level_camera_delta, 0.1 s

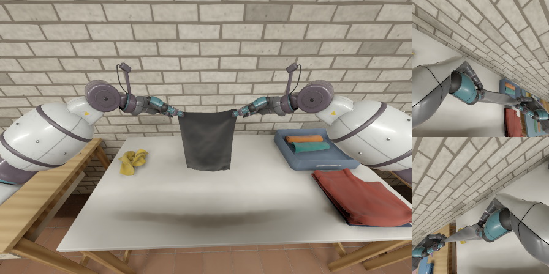R 121 285 516, -93 35 -2, 16 47 86, 0, tips 21 48 152, 25 69 154, 9 56 81. L -105 286 517, 94 35 -4, 14 -48 -87, 0, tips 21 -48 152, 24 -71 154, 9 -56 81. Base. Head 0 38. Camera 1502, 0 62 79, 100 0 0

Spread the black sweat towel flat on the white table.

R500500500500500500500t500502499i500498499m500500500 L500500500t501498500i500502499m500500500 B500500500
